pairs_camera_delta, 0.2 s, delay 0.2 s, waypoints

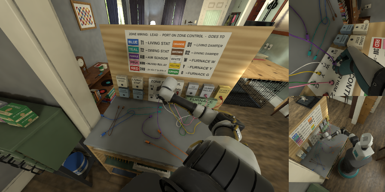R 135 -8 773, 44 26 86, -88 -8 47, 0, tips 16 38 124, 16 60 126, 7 45 62, -10 43 56, -22 41 51. Base. Head -38 39. Camera 1554, 0 -77 -63

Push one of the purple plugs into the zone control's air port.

position x=+25 y=-23 z=+44 rotation rx=+1.4 ry=-7.1 rz=-7.1 thumb thumb_x=+2 thumb_y=+19 thumb_z=-8 index index_x=+4 index_y=-20 index_z=-8 ring ring_x=+0 ring_y=+0 ring_z=+0 little little_x=+1 little_y=-1 little_z=+1 | base forward=+0 left=+0 turn_left=+0.0 | head pan=-0.1 tilt=+0.0
